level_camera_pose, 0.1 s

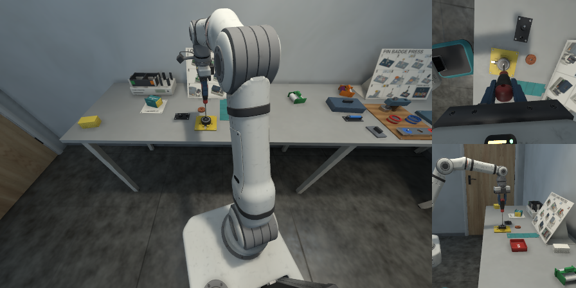R -55 359 636, -1 100 2, -22 -2 97, 31. Base. Camera 567, 0 76 65, 100 0 0
R486590409499600502478498597031 B500500500

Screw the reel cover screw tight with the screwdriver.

R486590409499600502432498573000
